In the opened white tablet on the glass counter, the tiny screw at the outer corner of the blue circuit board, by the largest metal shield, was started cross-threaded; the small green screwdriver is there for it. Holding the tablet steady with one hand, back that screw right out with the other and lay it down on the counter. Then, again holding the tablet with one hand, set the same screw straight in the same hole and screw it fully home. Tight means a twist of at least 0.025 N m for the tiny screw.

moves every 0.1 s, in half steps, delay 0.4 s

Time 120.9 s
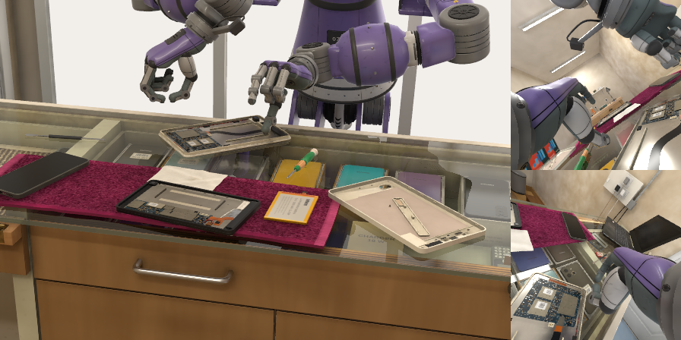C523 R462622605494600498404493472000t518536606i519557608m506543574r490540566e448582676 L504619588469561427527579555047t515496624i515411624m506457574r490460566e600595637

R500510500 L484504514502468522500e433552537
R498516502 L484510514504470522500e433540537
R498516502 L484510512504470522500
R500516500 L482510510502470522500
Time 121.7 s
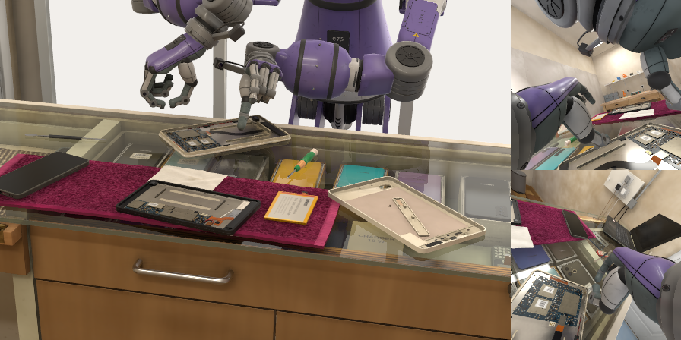C523 R462625605494600498404493472000t518536606i519557608m506543574r490540566e448583677 L498620595484558420475576560047t515496624i515411624m506457574r490460566e575617649

R500514500 L500516500
R500510500 L500512500
R500506500 L500508500
L500508500t497500500
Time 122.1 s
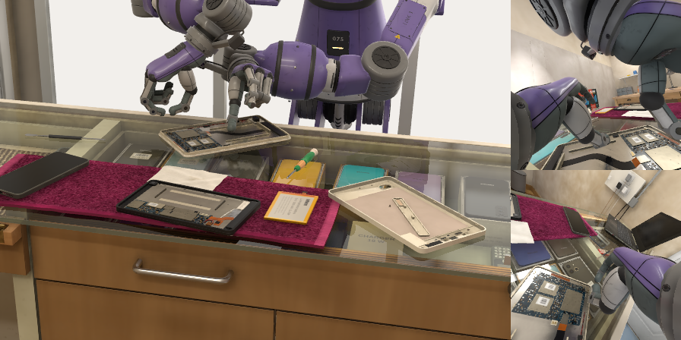C523 R462628605494600498404493472000t518536606i519557608m506543574r490540566e448585677 L496623596490557419458572556047t515496624i515411624m506457574r490460566e565618654

R500502500
Lt496503499
L500504496500500500500t496504499
Lt496505499
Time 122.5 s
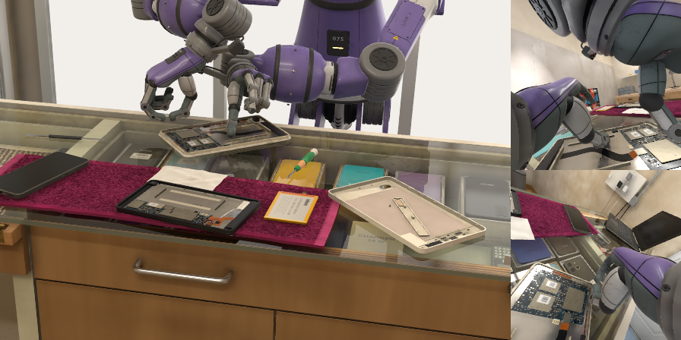C523 R462631605494600498404493472000t518536606i519557608m506543574r490540566e448586677 L496625596491557419458572555046t516494624i515411624m506457574r490460566e565619655

Lt496506499
R500504500
R500512500 Lt497507499
R498516500 Lt498507499
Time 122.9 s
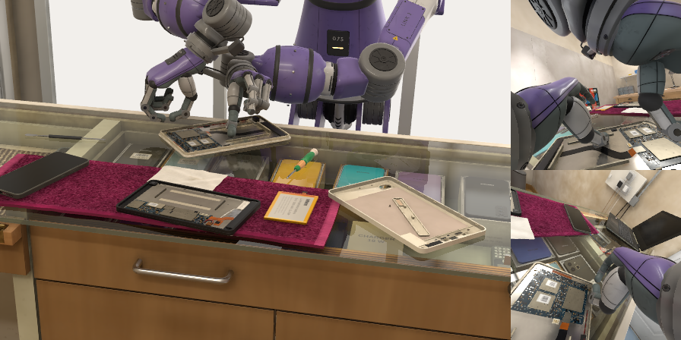C523 R462631605494600498404493472000t518536606i519557608m506543574r490540566e448586677 L496625596490557419457571556044t514493623i515411624m506457574r490460566e565619655

R498516500 Lt499507499
R500510500 Lt499508500
R500506500 Lt499507500
R500504500 Lt499507500
L500504500
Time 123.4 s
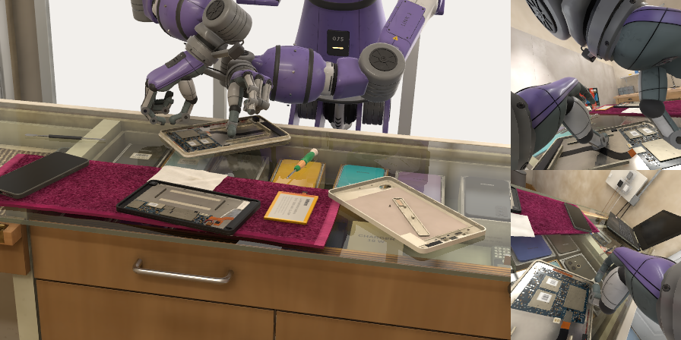C523 R462633605494600498404493472000t518536606i519557608m506543574r490540566e448587677 L496625596490557419457571556045t514493623i515411624m506457574r490460566e565619655

Lt499507499
hold
Lt499506499
R500502500 Lt499505499
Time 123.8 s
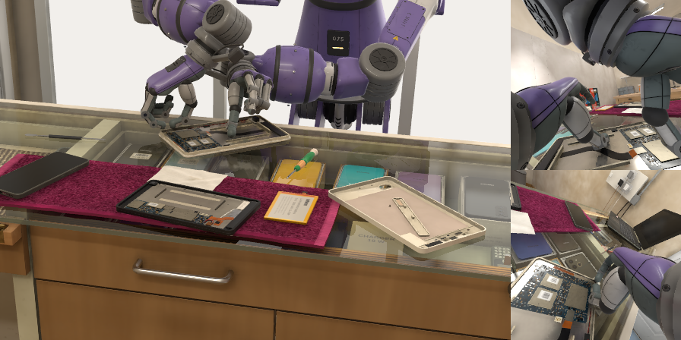C523 R462634605494600498404493472000t518536606i519557608m506543574r490540566e448588677 L496625596490557419457571555045t515494623i515411624m506457574r490460566e565619655

Lt499504499
R500504500 Lt499503499
R500504500 Lt499502499
R500504500
Lt498501499
R500502500
